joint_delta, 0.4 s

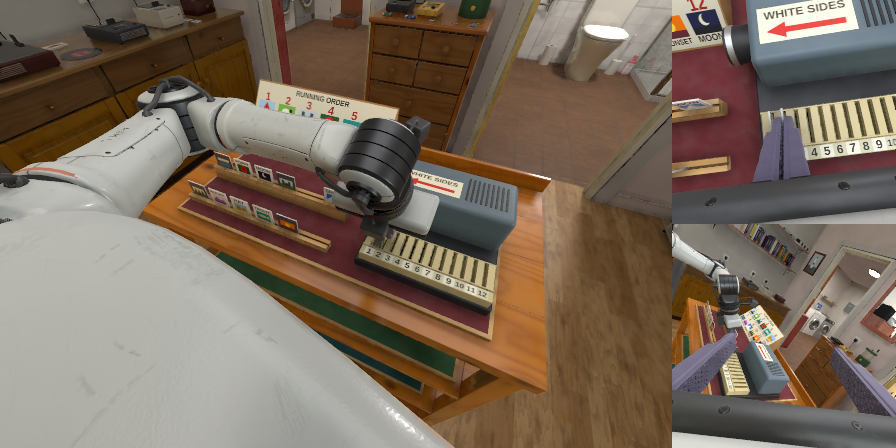R joints 25 33 35 122 -66 93 -45, 379 -229 356, 37 92 -7, 86 -32 41, 128. L joints 77 45 -78 132 -124 101 94, 439 177 84, 46 10 -88, 23 -97 0, 1. Torso joints 279. Base. Head 39 49. Camera 131 49 465, 51 41 -75, 63 -78 0

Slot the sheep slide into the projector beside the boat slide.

L495501496500493496501507 B500500500 E500500
